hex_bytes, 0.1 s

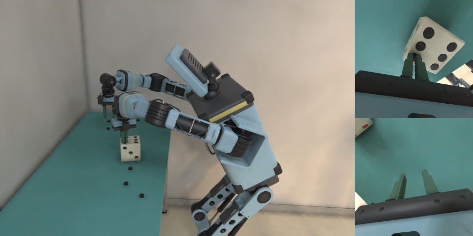R -359 631 1490, -1 100 1, -100 -1 7, 37. L -237 674 1275, 1 100 -1, 90 0 44, 7. Base. Camera 786, 2 39 92, 100 -5 0

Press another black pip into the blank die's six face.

89A7797D97EC77F7D24DB7257F07C3800800800EC7800800800
